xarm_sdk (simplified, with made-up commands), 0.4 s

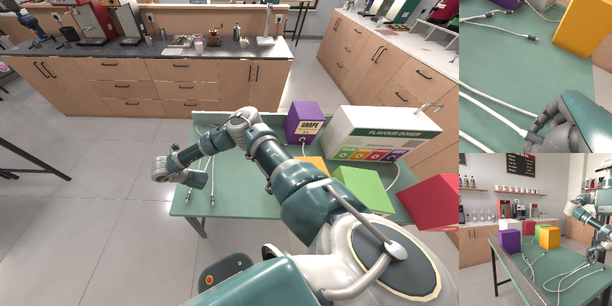R 481 -41 43, 25 -6 -97, -44 -90 -6, 3, tips 15 35 124, 16 60 125, 7 45 63, -10 43 56, -22 42 51. Base. Camera 123 -31 686, 56 -24 -80, -40 -92 0
arm.set_servo_cartesian([481.2, -41.3, 42.7, -176.6, -14.3, -26.8])
arm.set_gripper_position(28)
arm.move_thumb(15.2, 34.6, 124.4)
arm.move_index(15.6, 59.9, 125.2)
arm.move_middle(6.7, 45.5, 62.6)
arm.move_ring(-9.8, 43.0, 55.6)
arm.move_little(-22.1, 41.8, 50.6)
base.move(0.0, 0.0, 0.0)

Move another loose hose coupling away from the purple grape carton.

arm.set_servo_cartesian([486.6, -38.8, 21.3, -176.6, -14.7, -26.3])
arm.set_gripper_position(0)
arm.move_thumb(16.1, 43.2, 122.0)
arm.move_index(16.6, 51.3, 122.4)
arm.move_middle(6.7, 45.6, 62.7)
arm.move_ring(-9.9, 42.5, 55.8)
arm.move_little(-21.6, 41.5, 51.0)
base.move(0.1, 0.0, 0.0)
